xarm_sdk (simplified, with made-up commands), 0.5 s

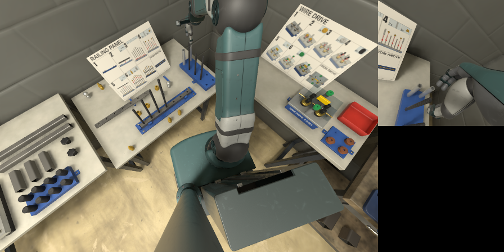R 696 -51 280, 0 0 -100, 99 -11 0, 46, tips 15 16 125, 24 77 125, 7 77 125. Base. Camera -6 157 814, 35 -10 -93, -28 -96 0
arm.set_servo_cartesian([696.3, -51.0, 280.0, -179.8, -0.1, 83.9])
arm.set_gripper_position(406)
arm.move_thumb(14.6, 16.3, 124.7)
arm.move_index(23.6, 77.1, 125.5)
arm.move_middle(6.6, 77.2, 125.2)
base.move(0.0, 0.0, 0.0)

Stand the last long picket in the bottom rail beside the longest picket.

arm.set_servo_cartesian([693.1, -48.8, 236.1, -179.9, 0.1, 83.9])
arm.set_gripper_position(289)
arm.move_thumb(15.6, 23.3, 124.7)
arm.move_index(23.6, 70.2, 125.5)
arm.move_middle(6.5, 70.7, 125.2)
base.move(-0.1, 0.0, 0.0)
